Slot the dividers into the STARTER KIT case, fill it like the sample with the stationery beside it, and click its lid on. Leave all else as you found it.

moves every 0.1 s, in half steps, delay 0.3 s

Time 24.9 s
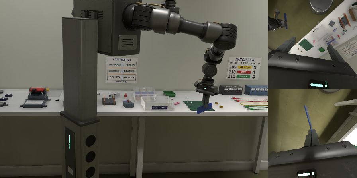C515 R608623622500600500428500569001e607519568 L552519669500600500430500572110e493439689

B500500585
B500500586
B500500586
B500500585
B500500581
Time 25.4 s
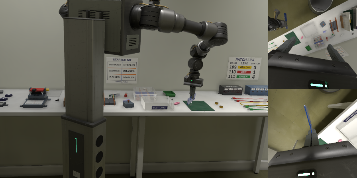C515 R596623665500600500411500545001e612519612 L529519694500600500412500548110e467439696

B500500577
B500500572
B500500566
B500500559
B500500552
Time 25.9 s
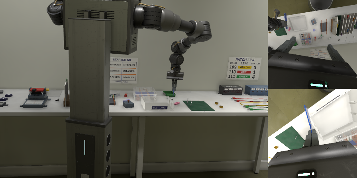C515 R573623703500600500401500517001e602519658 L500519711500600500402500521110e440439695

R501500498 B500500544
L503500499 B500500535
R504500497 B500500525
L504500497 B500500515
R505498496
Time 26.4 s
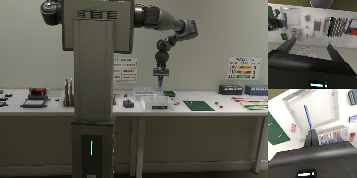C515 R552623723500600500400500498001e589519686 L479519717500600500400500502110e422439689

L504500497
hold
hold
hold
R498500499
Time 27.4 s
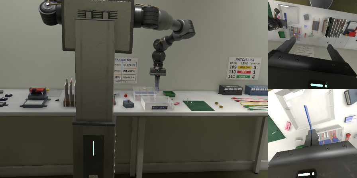C515 R548623725500600500400500494001e585519692 L475519718500600500400500498110e418439687

R501534428500492500500
R501536453500494500500
R499532481
R500518500
hold
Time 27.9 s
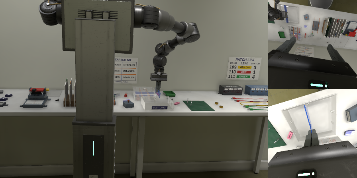C515 R548630708500600500401500487001e591523685 L475519718500600500400500498110e418439687

R500500500
hold
hold
R500502500e497494505
R499504502
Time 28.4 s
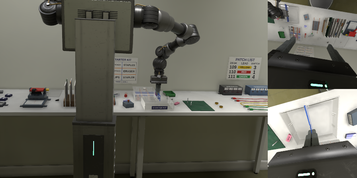C515 R549633707500600500401500487001e591526684 L475519718500600500400500498110e418439687

R498508504
R498510504
R499512502
R500510500
R500510500
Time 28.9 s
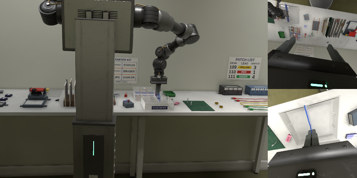C515 R548634708500600500401500487001e590525685 L475519718500600500400500498110e418439687

R500512500
R500512500
R500512500
R500510500
R500512500
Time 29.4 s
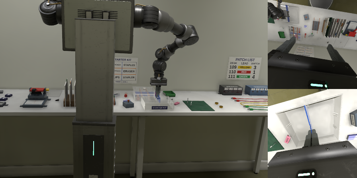C515 R549637708500600500401500487001e589527685 L475519718500600500400500498110e418439687

R500512500
R498512499
R498512499
R500512500
R500510500
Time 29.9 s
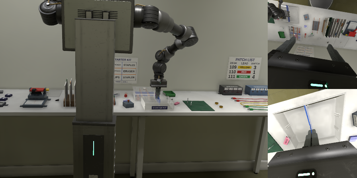C515 R549640708500600500401500487001e589529685 L475519718500600500400500498110e418439687

R500510500
R500512500
R500512500
R500512500
R498510499
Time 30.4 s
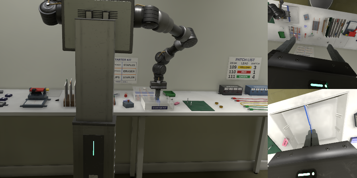C515 R549643708500600500401500487001e588531685 L475519718500600500400500498110e418439687

R498512499
R500512500
R500512500
R500510500
R498510499
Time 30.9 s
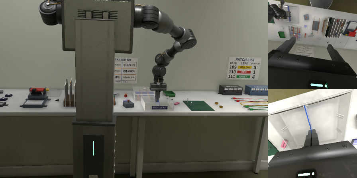C515 R548646708500600500401500487001e587533685 L475519718500600500400500498110e418439687

R500510500
R500508500
hold
R500500500500500500514
hold
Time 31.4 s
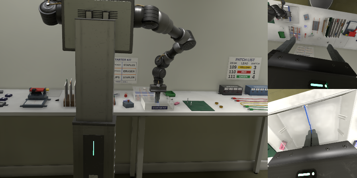C515 R549649708500600500401500487001e586535685 L475519718500600500400500498110e418439687

hold
hold
hold
hold
hold
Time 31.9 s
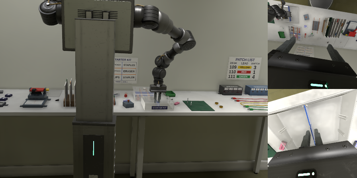C515 R549649708500600500401500487015e586535685 L475519718500600500400500498110e418439687

hold
hold
hold
R500488500
R498472499
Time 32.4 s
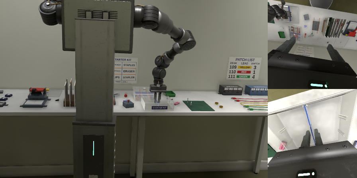C515 R549649708500600500401500487015e586535685 L475519718500600500400500498110e418439687

R497442501500498500500e517462502
R490424501499490502500e517448507
R468436508500464500500
R446462512498438499500
R428484515498420499500
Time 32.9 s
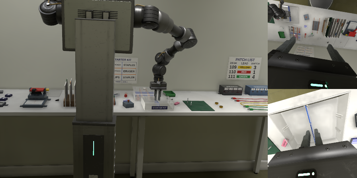C515 R548642708500600500401500486015e587532685 L475519718500600500400500498110e418439687

R426490519498418499500
R426494519500418500500e441496550
R427494517500418500503e437494550
R428494515500416500500e436492547
R428492515500416500500e432490545
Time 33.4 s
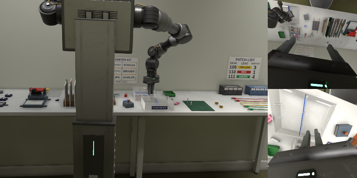C515 R534634711500600500424500435015e581526693 L475519718500600500400500498110e418439687

R427492517500418500500
R426492519500418500500
R427494517500418500500
R427494517500416500500
R428494515500418500500e421484532
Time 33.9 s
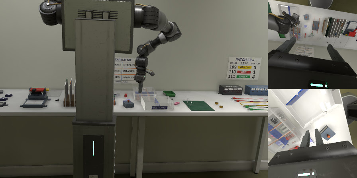C515 R516632716500600500485500401018e565524705 L475519718500600500400500498110e418439687

R427492517500418500500
R427492517500416500500
R427492517500416500503e433502514
R427494517500416500500
R428494515500418500500
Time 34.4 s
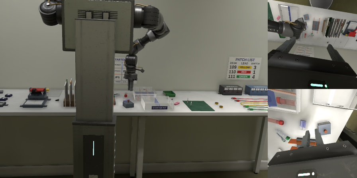C515 R498631720500600500553500415018e546521713 L475519718500600500400500498110e418439687

R429494518502418501500e432494508
R430494516500420500500e436500504
R435494515500426500500
R443494512500436500500
R460496510500454500500
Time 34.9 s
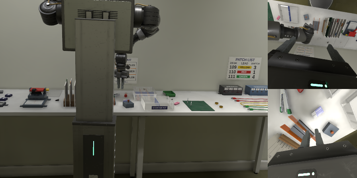C515 R481629724500600500596500470018e528520716 L475519718500600500400500498110e418439687

R477498505500470500500
R489498503e496504498
Re501506498
R500500500
hold
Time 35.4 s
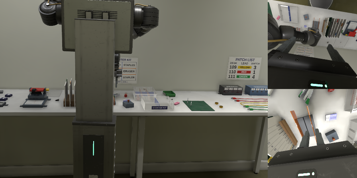C515 R470628727501600500599499513021e516519717 L475519718500600500400500498110e418439687

R499500497500500500500
R501506498
R501520498
R501540498
R501556498e496554486
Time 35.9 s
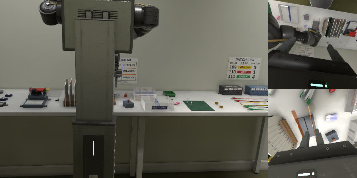C515 R470628727500600500599500513021e516520716 L475519718500600500400500498110e418439687

R500564500e496566482
R501566498e494560481
R498556499
R500546500
R500530500
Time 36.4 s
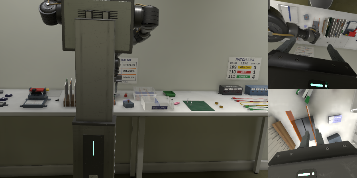C515 R470640727500600500599500513021e515530714 L475519718500600500400500498110e418439687

R500514500
hold
hold
R500500500500500500479
hold
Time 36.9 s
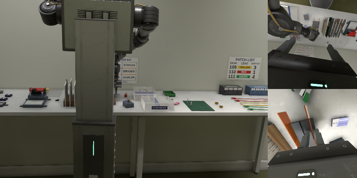C515 R470648727500600500599500513021e512537711 L475519718500600500400500498110e418439687

hold
hold
hold
hold
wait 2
R501486498
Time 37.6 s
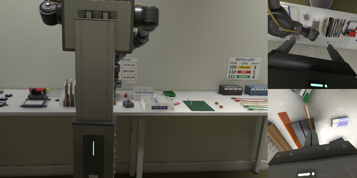C515 R470648727500600500599500513001e512537711 L475519718500600500400500498110e418439687

R501468498
R504440500502498501500
R515420497500490500500
R548416492500470500500
R583428486500448500500
R615454481500432500500e613450505
R631476478498420499500e628474490
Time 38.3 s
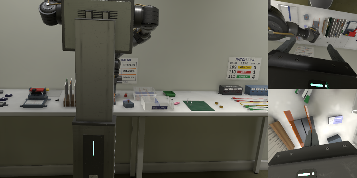C515 R471638726500600501599500515001e517530714 L475519718500600500400500498110e418439687

R639492475498416499500e633488477
R638494477498414499500e632490467
R636494476500416500500e630488457
R635494473498414499500e630494445
R637492474500414500500e626490436
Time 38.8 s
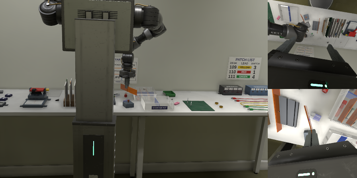C515 R497628722500600501575500566001e544519714 L475519718500600500400500498110e418439687

R631496476500418500500e616496429
R615510481500430500500e588500439
R590526485498444499500e565514447
R549534493498466499500e531526469
R518532496e511530483
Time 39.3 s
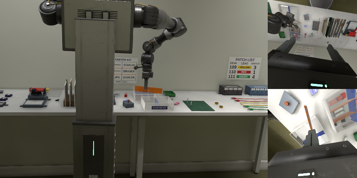C515 R531626716500600501513499599001e575517700 L475519718500600500400500498110e418439687

R500520500
hold
hold
hold
hold
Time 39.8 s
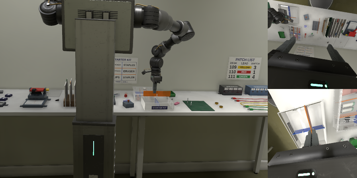C515 R543633714500600499487501599001e583522693 L475519718500600500400500498110e418439687

R499502502
R497506501
R498510499502498501500
R501512498
R503512499
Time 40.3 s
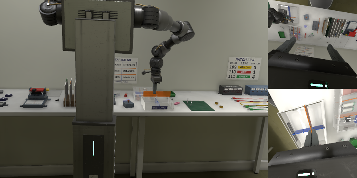C515 R543633714500600500487500599001e583522693 L475519718500600500400500498110e418439687

R501512498
R498510499
R498510499
R499510502
R500512500
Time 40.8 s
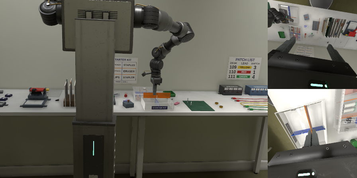C515 R543636714499600500486500599001e583524693 L475519718500600500400500498110e418439687

R500512500
R498512499
R500512500
R500512500
R500510500
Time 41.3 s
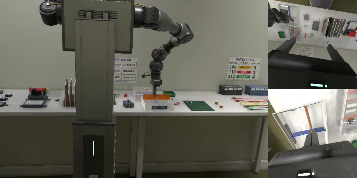C515 R543639714499600500486500599001e582526693 L475519718500600500400500498110e418439687

R498510499
R500510500
R500512500
R500512500
R500512500
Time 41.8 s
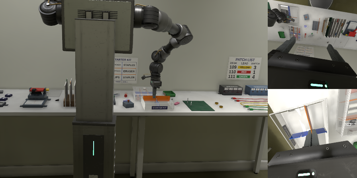C515 R543642714499600500486500599001e581528693 L475519718500600500400500498110e418439687

R500510500
R498510499
R498512499
R500512500
R501512498
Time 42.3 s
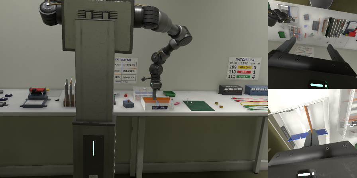C515 R543645714499600500486500599001e580530693 L475519718500600500400500498110e418439687

R501510498
R500510500
R500508500
R500506500
R500502500500500500514
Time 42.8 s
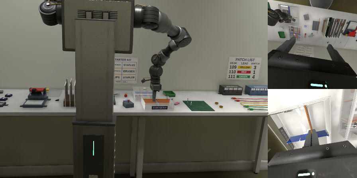C515 R543648714499600500486500599001e579532693 L475519718500600500400500498110e418439687

hold
hold
hold
hold
hold
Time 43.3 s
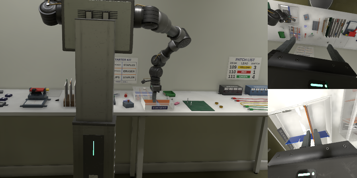C515 R543649714499600500486500599015e579532693 L475519718500600500400500498110e418439687

R498488499 L488502498500496500500
R498472499 L471504498500488500500
R496444500500502500500 L442506498500478500500
R486426501498508499500 L415508497500468500500
R446434507500526500500 L388512496500458500500
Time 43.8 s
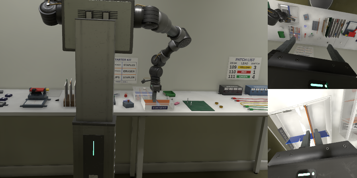C515 R543648714499600500486500599015e579532693 L474519718500600500400500496110e417439687

R405456512498546499500e449490543 L371516494500450500500
R374478514498560499500 L364516494500448500500
R367486519499566497503 L363516496500448500500
R366490516500566500500 L363518496500448500500
R369490515500566500500 L367516494500448500500e378514482
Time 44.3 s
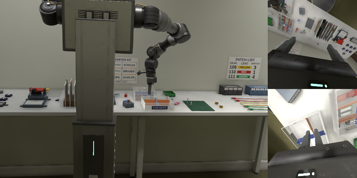C515 R531634715499600500508500600015e578526696 L450522716500600500407500464110e395440692

R370490513500568500500 L368516492499448502500e388500464
R367490514500568500500 L371514491499448502500e392500455
R364490515500568500500 L365516493500446500500e392512455
R366490516500566500500 L366516495500446500500
R366490516500566500503 L363516496500448500500
